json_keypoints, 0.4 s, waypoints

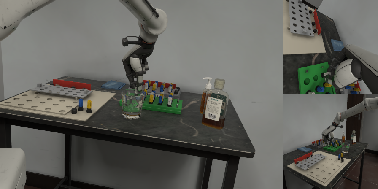R 733 -438 813, -1 -20 -98, 94 33 -8, 1, tips 21 48 177, 23 80 179, 9 62 99, -14 58 89, -30 56 80. Base. Camera -288 -203 1078, 93 -24 -27, -22 -97 9
{"arm": {"points": [734.4, -413.2, 930.7, 723.1, -441.1, 814.0, 743.1, -434.0, 812.3], "thumb": [21.1, 48.4, 176.9], "index": [22.7, 79.7, 178.6], "middle": [8.8, 62.1, 99.0], "ring": [-14.4, 57.9, 88.5], "little": [-30.2, 56.0, 79.9]}, "base": [0.0, 0.0, 0.000]}

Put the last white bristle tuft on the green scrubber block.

{"arm": {"points": [712.9, -401.8, 924.0, 715.8, -438.0, 809.2, 734.7, -431.4, 809.4], "thumb": [21.1, 51.9, 176.8], "index": [23.2, 76.5, 177.8], "middle": [8.7, 62.0, 99.2], "ring": [-14.6, 58.2, 88.3], "little": [-29.6, 55.9, 80.5]}}
